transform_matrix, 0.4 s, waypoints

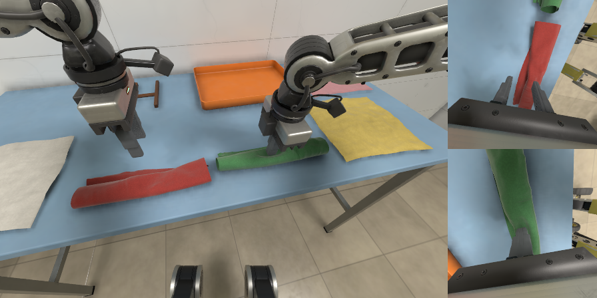R 393 -116 30, 10 2 -100, -97 -22 -10, 0. L 351 169 100, -1 0 -100, -98 -22 1, 41. Base. Head 0 49. Camera 118 0 344, 66 0 -75, 0 -100 0
right matrix: 0.218 -0.971 0.095 0.393 -0.976 -0.217 0.018 -0.116 0.003 -0.097 -0.995 0.030; gripper: 0.000
left matrix: 0.217 -0.976 -0.007 0.351 -0.976 -0.217 0.001 0.169 -0.002 0.006 -1.000 0.100; gripper: 0.041
base: 0.000 0.000 0.000
head: 0.000 0.849

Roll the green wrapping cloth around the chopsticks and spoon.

right matrix: 0.218 -0.971 0.097 0.401 -0.976 -0.217 0.018 -0.114 0.004 -0.099 -0.995 0.030; gripper: 0.004
left matrix: 0.217 -0.976 -0.007 0.352 -0.976 -0.217 0.001 0.169 -0.002 0.007 -1.000 0.100
head: -0.001 0.850
